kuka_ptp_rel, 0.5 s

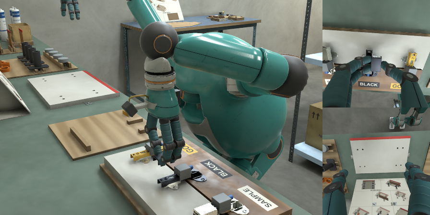R joints 28 147 13 60 -41 115 89, 422 -438 291, 0 0 -100, 0 100 0, 126, tips 0 -75 146, 12 74 147, -12 74 147. L joints 128 95 -75 83 -77 108 -71, 523 446 90, 0 1 -100, 0 -100 -1, 19, tips 0 18 145, 12 -18 146, -12 -18 146. Torso joints 301. Base. Camera 867 1034 447, -47 -81 -35, -86 51 -2

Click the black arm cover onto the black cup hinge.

L: PTP_REL {A1 -2.64, A2 0.95, A3 -0.65, A4 -1.30, A5 -0.81, A6 -2.44, A7 -3.60}
L: GRIP(4.2)
